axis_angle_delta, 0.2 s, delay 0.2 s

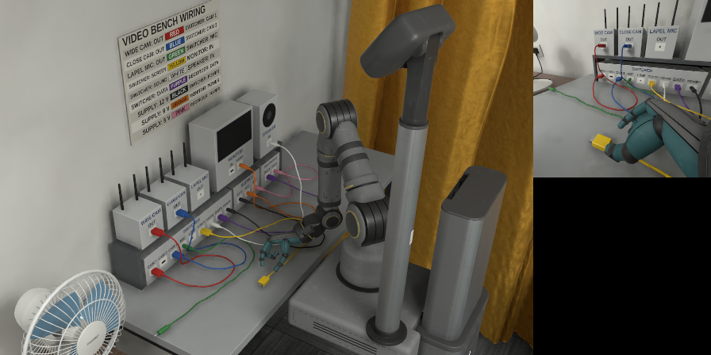R 349 -14 40, 0 68 -73, 100 0 0, 18, tips 13 18 104, 13 61 105, 5 37 62. Base. Camera -391 1170 1174, 46 -72 -52, -85 -53 0

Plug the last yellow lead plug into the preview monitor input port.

position: -0.1 2.1 -2.5; rotation: -0.48 0.35 -0.80 0.1; gripper: 1.8; thumb: 0.0 0.0 0.0; index: 0.0 0.0 0.0; middle: 0.0 0.0 0.0
